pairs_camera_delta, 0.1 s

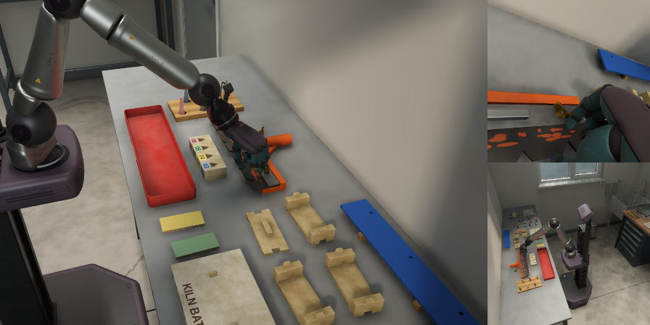R 19 11 1195, -1 83 56, 97 15 -21, 20, tips 15 22 124, 15 71 125, 7 44 74, -10 40 66, -21 39 59. Base. Camera 1578, 1 -83 -56

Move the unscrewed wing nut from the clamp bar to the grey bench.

position x=+12 y=+3 z=-5 rotation rx=+0.0 ry=+1.2 rz=+0.9 grip=+1 thumb thumb_x=+0 thumb_y=+0 thumb_z=+0 index index_x=+0 index_y=+0 index_z=+0 middle middle_x=+0 middle_y=+0 middle_z=+0 ring ring_x=+0 ring_y=+0 ring_z=+0 little little_x=+1 little_y=+0 little_z=+0
